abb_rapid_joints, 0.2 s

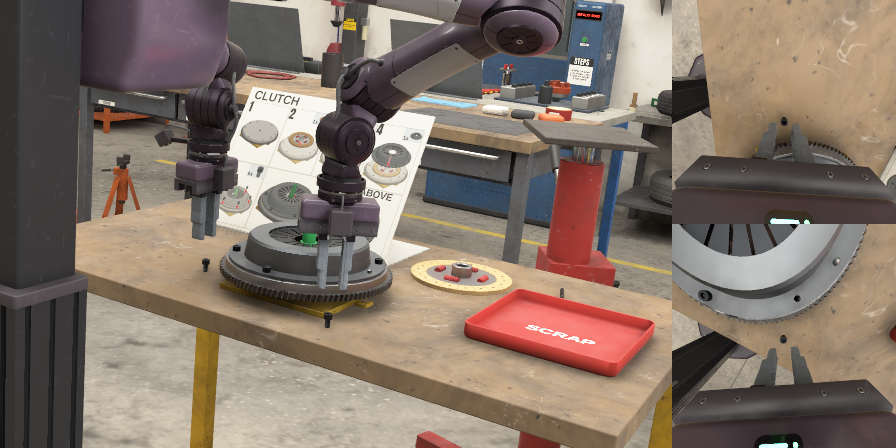R joints 79 61 -119 128 -61 -27 -67, 282 -224 875, 0 0 -100, 61 -79 0, 20. L joints 82 26 -115 108 -65 -16 82, 360 79 871, 1 0 -100, 100 3 1, 20. Torso joints 824. Base. Camera -870 -909 1296, 83 50 -24, 53 -84 9
T_ROB_R: MoveAbsJ [79.0,61.4,-118.8,127.9,-60.7,-27.2,-67.1], vmax, fine, tool0;
T_ROB_R: g_MoveTo 19.8;
T_ROB_L: MoveAbsJ [81.8,25.8,-115.0,107.8,-64.5,-16.0,81.6], vmax, fine, tool0;
T_ROB_L: g_MoveTo 20.4;
Set_torso [823.8];
Set_base [0.0,0.0,0.0];

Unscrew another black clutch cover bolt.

T_ROB_R: MoveAbsJ [82.2,63.2,-115.4,131.7,-66.8,-23.9,-50.4], vmax, fine, tool0;
T_ROB_L: MoveAbsJ [87.0,25.0,-117.7,110.4,-63.3,-12.7,65.1], vmax, fine, tool0;
Set_torso [821.8];
